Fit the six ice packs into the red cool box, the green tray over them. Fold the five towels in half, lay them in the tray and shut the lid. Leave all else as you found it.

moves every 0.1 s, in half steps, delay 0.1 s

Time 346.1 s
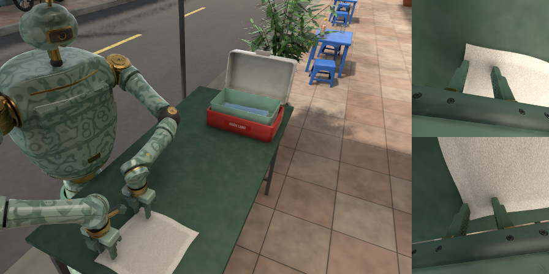C536 R424709380500600500590500457040e360626361 L445708421500600500590500457040e467646490

R544470480 L547470480
R563486473 L562488472
R569498471 L567498469
R566502471 L563500471
R554510476 L554508476
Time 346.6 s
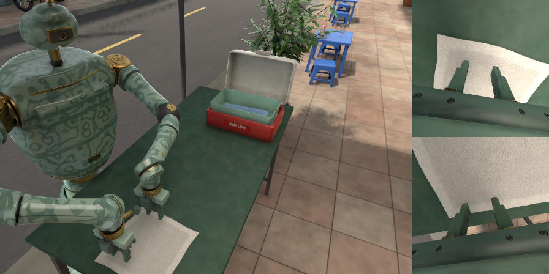C536 R438704374500600500590500457040e369624364 L459703414500600500590501457040e467641487

R541518483 L543518479
R524528488 L524530488
R509534495 L510534496
R500532500 L500532500
R500522500 L500522500
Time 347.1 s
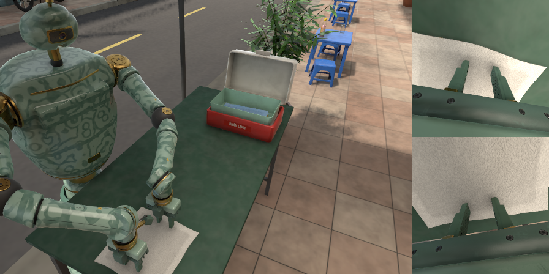C536 R445710370500600500590500457040e378628370 L467710411500600500590500457040e462642482

R501512501 L499512501
L499504501
hold
hold
R500504500501500499497 L500504500500500500497
hold
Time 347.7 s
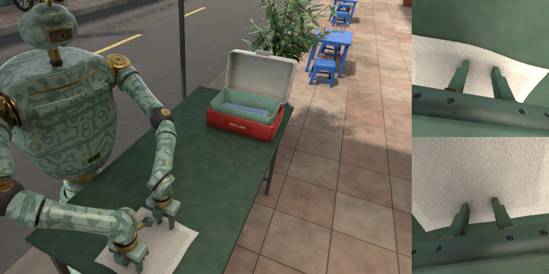C536 R445712370500600500590500457040e379630371 L467712411500600500590500457040e461644482

R500504500500502500497 L500504500500500500497
hold
R500504500500500500497 L500504500500500500497
hold
R500504500500500500497 L500504500500500500497
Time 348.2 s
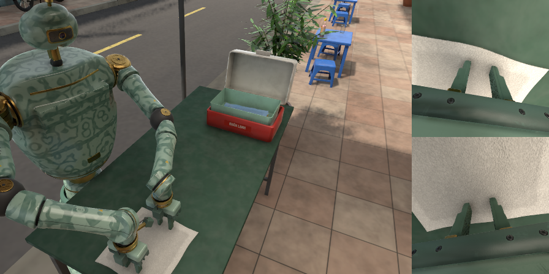C536 R445712370500600500590500457034e379630371 L467712411500600500590500457035e461644482

hold
R500504500500500500497 L500504500500500500497
hold
R499504501500500500497 L500504500500500500497
hold
